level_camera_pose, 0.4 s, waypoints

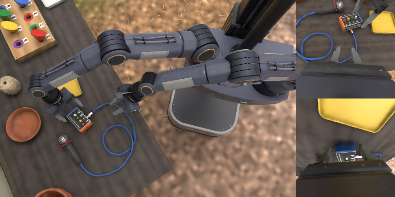R -337 1009 207, 25 94 -24, 71 -1 71, 84. L -144 966 214, -65 72 -24, -34 0 94, 32. Camera 1039, 0 97 26, 100 0 0
R416752302525594476571499571084 L464742303435572476466500594032

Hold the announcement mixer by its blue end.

R416755301525594476571500571084
